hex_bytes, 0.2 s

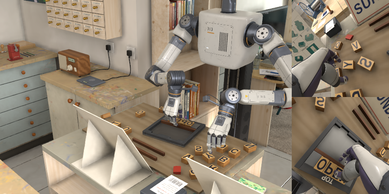R 146 767 1496, 28 87 41, -49 50 -72, 19, tips 15 23 124, 15 71 126, 7 43 74, -10 40 66, -22 39 60. L 269 753 1217, 0 100 0, 57 0 82, 33, tips 15 -14 124, 15 -79 125, 7 -43 74, -10 -40 66, -21 -39 60. Base. Camera 825, -1 39 92, 100 2 0

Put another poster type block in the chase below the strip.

71379475976F81C833AD47FB79880D7FE8748018008008008008008008008008009FF86B83880981042FA76800800800800800800800800800800800800800800800800800800
